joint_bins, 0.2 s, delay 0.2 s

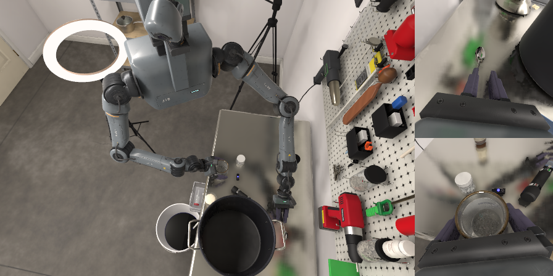R joints 14 22 -58 99 -34 -27 -157, 333 114 43, 16 75 -64, 98 -21 0, 94. L joints 58 39 -102 58 1 1 -97, 688 290 27, 71 -32 -63, -42 -91 0, 25. Torso joints 671. Base. Camera 746 -121 1251, -46 16 -87, 36 93 -1

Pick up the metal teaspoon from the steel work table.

128 128 128 128 128 128 128 255 128 127 128 126 128 129 128 69 128 128 128 128
